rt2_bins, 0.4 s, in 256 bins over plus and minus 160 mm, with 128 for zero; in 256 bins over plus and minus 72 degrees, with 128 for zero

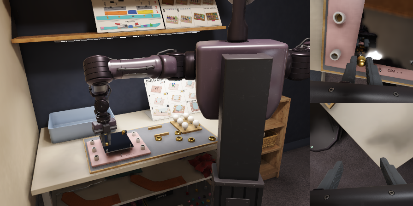R 427 -139 921, 0 0 -100, 99 -14 0, 69. L 149 579 873, 0 0 -100, 58 -81 0, 17. Base. Camera -868 169 1459, 93 14 -34, 14 -99 -4

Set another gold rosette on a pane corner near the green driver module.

0 128 128 128 128 128 128 95 127 129 128 128 128 128 255 128 128 128
